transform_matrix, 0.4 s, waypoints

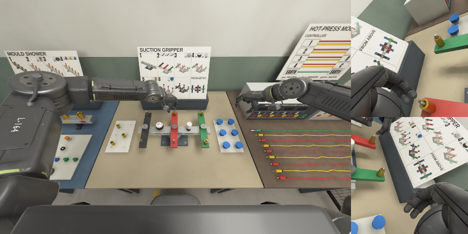R 508 -329 224, 0 1 -100, 77 64 1, 40, tips 13 13 105, 20 65 105, 5 66 105, -8 33 55, -18 32 50. L 558 17 162, 1 0 -100, -71 71 0, 28, tips 12 -19 105, 21 -60 105, 6 -60 106, -9 -35 51, -19 -34 46. Base. Head 0 52. Camera 130 -3 646, 61 0 -79, 0 -100 0
right matrix: -0.644 0.765 0.001 0.508 0.765 0.644 0.007 -0.329 0.004 0.005 -1.000 0.224; gripper: 0.040; thumb: 0.013 0.013 0.105; index: 0.020 0.065 0.105; middle: 0.005 0.066 0.105; ring: -0.008 0.033 0.055; little: -0.018 0.032 0.050
left matrix: -0.709 -0.705 0.006 0.558 -0.705 0.709 0.003 0.017 -0.007 -0.002 -1.000 0.162; gripper: 0.028; thumb: 0.012 -0.019 0.105; index: 0.021 -0.060 0.105; middle: 0.006 -0.060 0.106; ring: -0.009 -0.035 0.051; little: -0.019 -0.034 0.046
base: 0.000 0.000 0.000
head: -0.002 0.909

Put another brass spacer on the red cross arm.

right matrix: -0.645 0.764 0.001 0.508 0.764 0.645 0.005 -0.328 0.003 0.004 -1.000 0.224; index: 0.020 0.066 0.105; middle: 0.005 0.066 0.106; ring: -0.008 0.034 0.055
left matrix: -0.709 -0.705 0.003 0.511 -0.705 0.709 0.004 0.176 -0.004 0.001 -1.000 0.140; thumb: 0.013 -0.019 0.105; index: 0.020 -0.060 0.105; middle: 0.005 -0.059 0.105; ring: -0.009 -0.034 0.054; little: -0.018 -0.033 0.049
head: 0.001 0.907
